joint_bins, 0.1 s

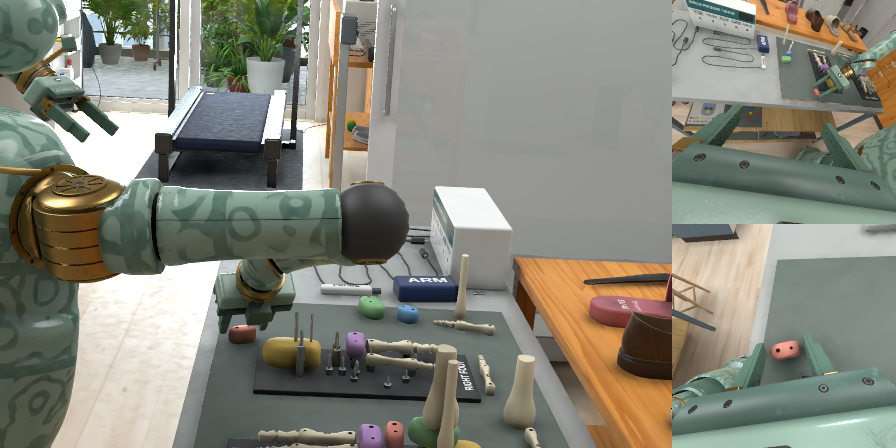R joints 110 50 -122 126 -129 34 21, 460 -101 44, 32 56 -76, 87 -49 1, 52. L joints 51 79 -16 116 -82 80 -47, 462 284 278, 37 -73 -57, -86 -51 9, 110. Torso joints 272. Base. Camera -525 -1144 635, 72 63 -28, 67 -74 6

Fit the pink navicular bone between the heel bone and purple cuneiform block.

127 128 128 127 128 127 127 120 128 128 128 128 128 128 128 255 128 128 128 128
